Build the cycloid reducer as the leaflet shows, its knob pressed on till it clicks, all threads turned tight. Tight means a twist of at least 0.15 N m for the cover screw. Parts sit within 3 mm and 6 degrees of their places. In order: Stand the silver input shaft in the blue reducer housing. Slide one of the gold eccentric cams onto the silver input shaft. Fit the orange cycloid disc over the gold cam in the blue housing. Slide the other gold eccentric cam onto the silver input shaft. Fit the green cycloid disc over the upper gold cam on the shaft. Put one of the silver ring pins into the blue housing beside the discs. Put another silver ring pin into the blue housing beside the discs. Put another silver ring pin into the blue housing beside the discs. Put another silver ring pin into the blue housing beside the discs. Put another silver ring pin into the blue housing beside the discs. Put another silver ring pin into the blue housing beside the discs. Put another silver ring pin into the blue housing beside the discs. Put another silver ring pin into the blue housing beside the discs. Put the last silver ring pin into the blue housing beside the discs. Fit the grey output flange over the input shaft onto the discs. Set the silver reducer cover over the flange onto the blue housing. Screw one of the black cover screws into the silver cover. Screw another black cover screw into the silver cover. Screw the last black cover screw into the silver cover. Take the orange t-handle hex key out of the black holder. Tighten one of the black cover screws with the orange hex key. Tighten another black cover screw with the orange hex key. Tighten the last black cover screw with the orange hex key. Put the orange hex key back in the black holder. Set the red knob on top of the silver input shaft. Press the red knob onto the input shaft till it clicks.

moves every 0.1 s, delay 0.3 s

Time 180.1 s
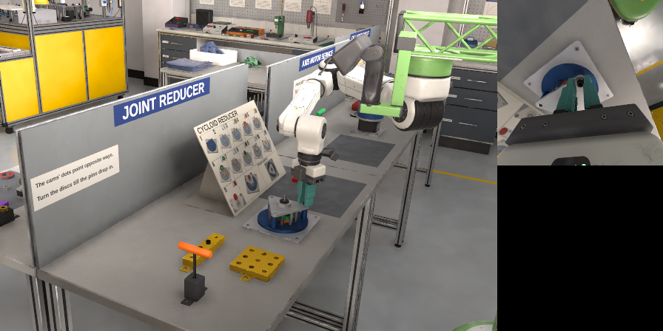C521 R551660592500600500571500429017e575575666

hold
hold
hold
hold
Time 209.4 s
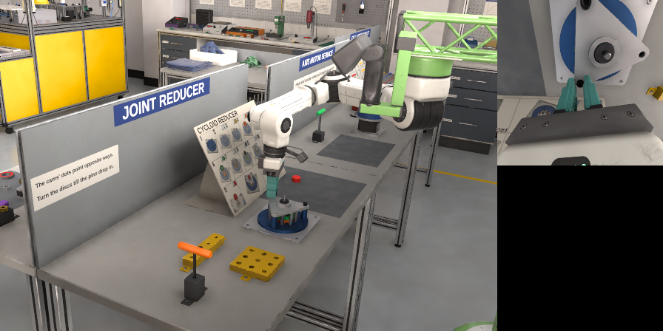C521 R527661604500600500489500401017e578588668

R501500500500481500500
R501500499
hold
hold
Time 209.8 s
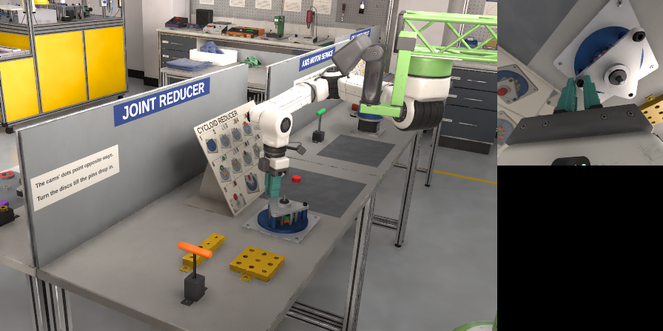C521 R527661604500600500554500416017e577584668

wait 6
R500500499500524500500e501507500
R500500499500549500500
R500500499500562500500
R500500499500563500500
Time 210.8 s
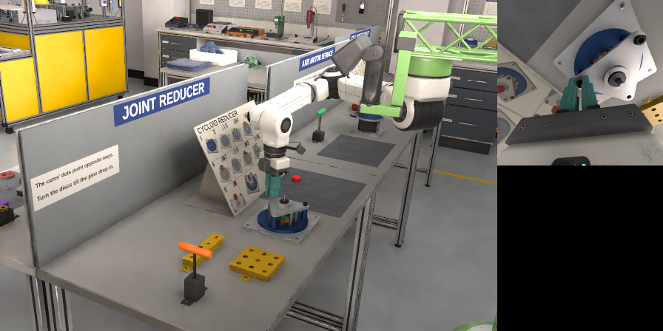C521 R527661604500600500556500417012e577584668

R500500499500564500500
R500500500500564500500e501512499
R500500500500563500500
R500500500500563500500
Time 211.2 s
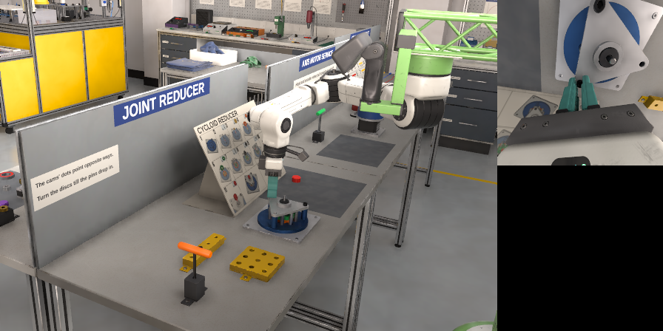C521 R527661604500600500482500402012e577587668

R500500500500563500500
R500500500500563500500
R501500500500563500500e503513500
R501500500500563500500
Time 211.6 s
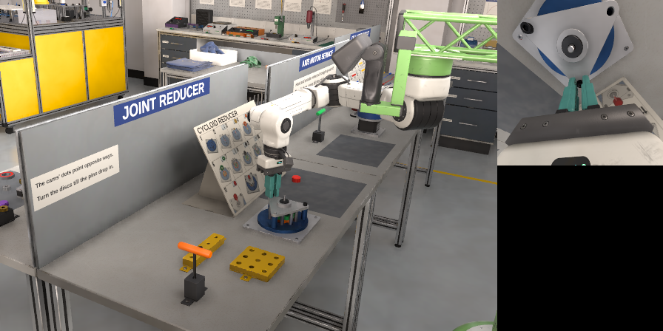C521 R527661604500600500412500453012e578591668

R501500500499563500500
R501500500499563500500
R501500500500563500500e502514498
R501500500500563499500
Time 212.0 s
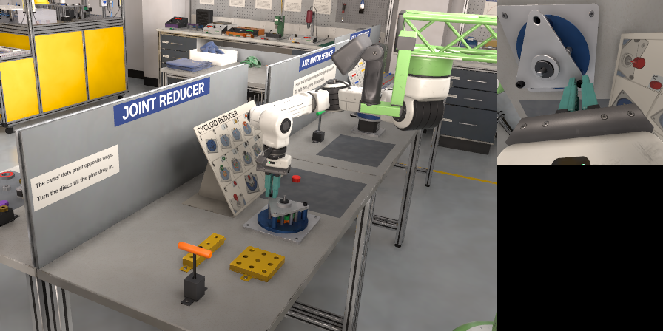C521 R527661604500600500408500540012e579596667

R501500500500563499500
R501500499500563499500e503517498
R501500499500563500500
R501500499500563500500
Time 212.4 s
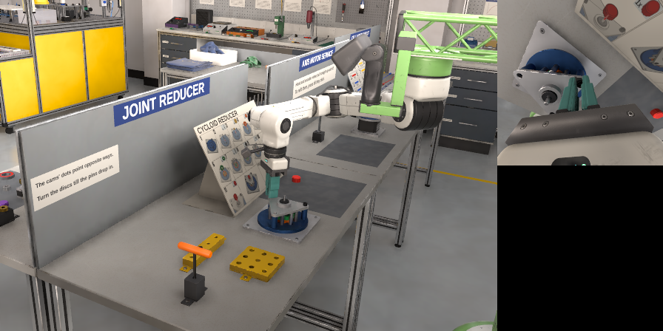C521 R527661604499600500474500597012e580601667

R501500499499563500500
R501500499499563500500e504521494
R501500499499563500500
R501500499499562500500
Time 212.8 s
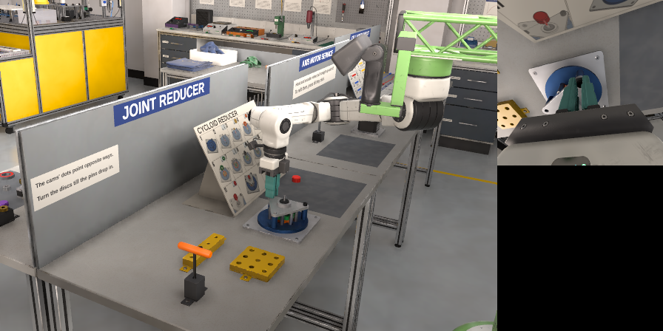C521 R527661604500600501560500580012e581607666

R501500499499562500500
R501500499500559500510
R501500499500538500505
R501500499499515500500
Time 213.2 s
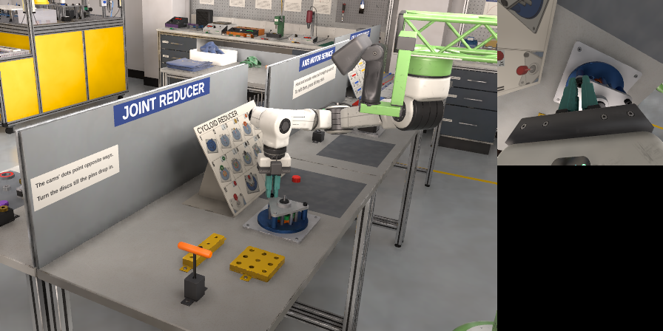C521 R527661604500600500600500504012e583615663

hold
hold
hold
R500499500500496500500
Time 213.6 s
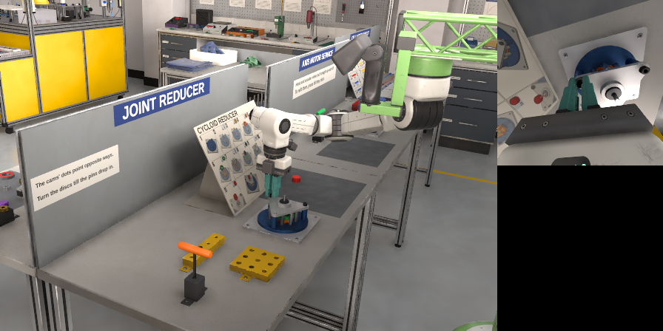C521 R527661604500600500586500450015e583620662

R500499500500475500500
R500500500500453500500e497486505
R500500500500440500500
R500500499500438500500
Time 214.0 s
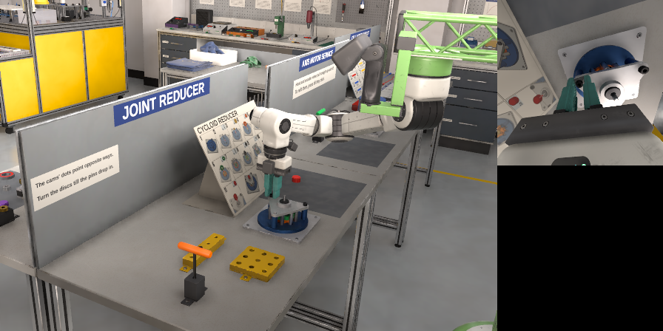C521 R527661604500600500587500451017e583620662

R500499500500438500500
R500499500500438500500e498483506
R500499500500437500500
R500500500500437500500
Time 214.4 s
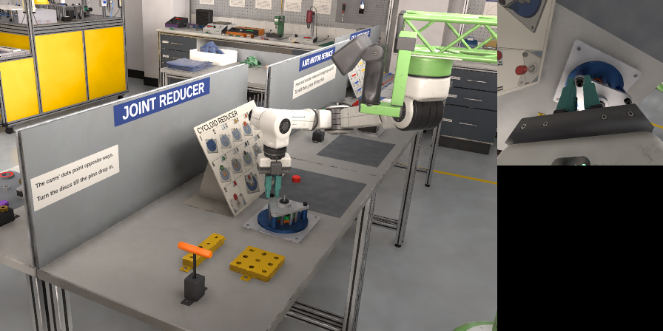C521 R527661604500600500597500525017e582613664

R500500500500438500500
R500500500499438500500e499487503
R500499500499437500500
R500499500500437500500
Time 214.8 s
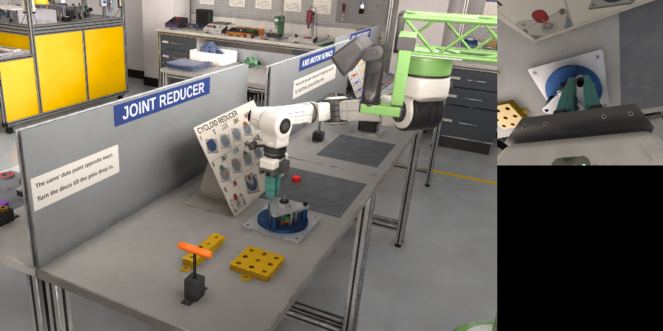C521 R527661604500600500541500591017e581606666

R500499500500438501500
R501500500500438500500e499489502
R501500500500438500500
R500500499500437500500
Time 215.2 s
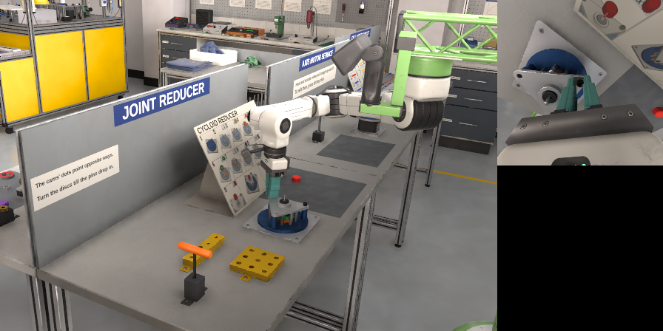C521 R527661604500600500455500589017e580599667

R500499500500437500500
R500500500500438500500e499491501
R500499500500438500500
R500500500500438500500
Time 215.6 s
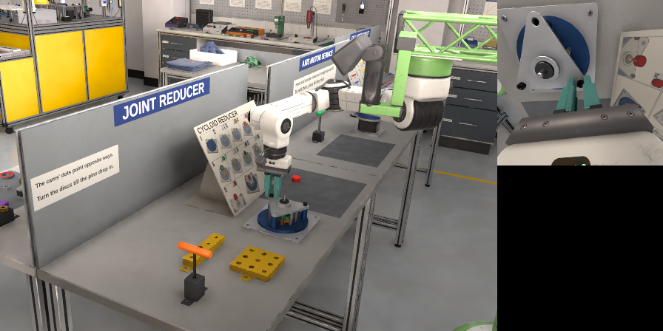C521 R527661604500600500402500521017e579594668

R500499500500437500500e499493500
R500500500500437500500
R500500500500438500500
R500500500500438500500
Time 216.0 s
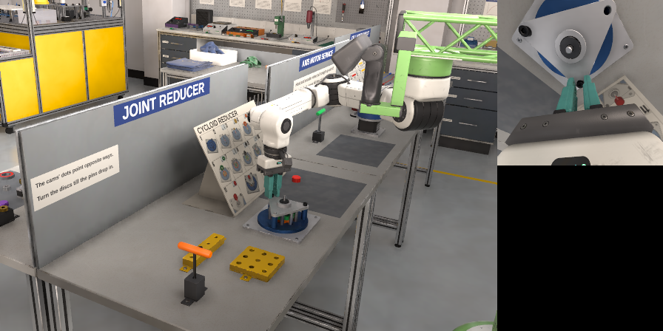C521 R527661604500600500422500438017e578590668

R500499500500438500500
R500499500500441500483e498494499
R500499500501460500500
R501500500500481500500
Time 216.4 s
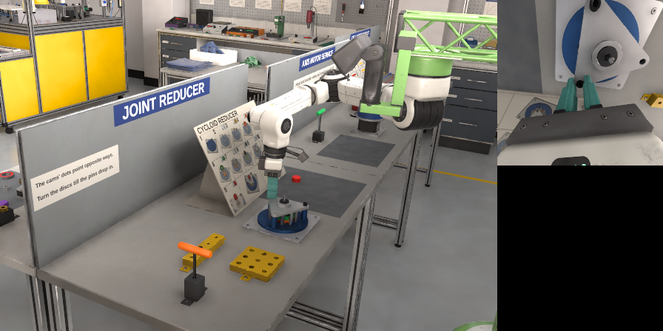C521 R527661604500600500500500400017e577586668

hold
R500500500500499500500
hold
hold
